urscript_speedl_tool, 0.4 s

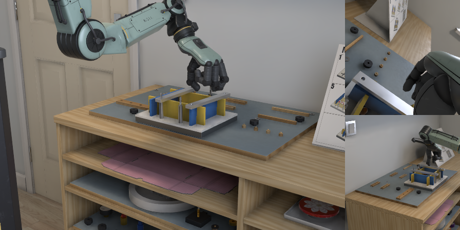R 101 369 1381, 1 100 0, 75 0 -66, 29, tips 21 19 137, 23 82 131, 8 52 90, -13 49 80. Base. Camera 495, 0 31 95, 100 0 0

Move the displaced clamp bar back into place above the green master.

speedl(in_tool([0.000, 0.016, 0.021, 0.02, -0.01, 0.04]), a=5)
rq_move(211)
set_thumb([0.001, 0.014, 0.000])
set_index([0.001, -0.015, -0.008])
set_middle([0.001, 0.000, -0.005])
set_ring([0.000, 0.000, -0.007])
set_base([0.000, 0.000, 0.000])
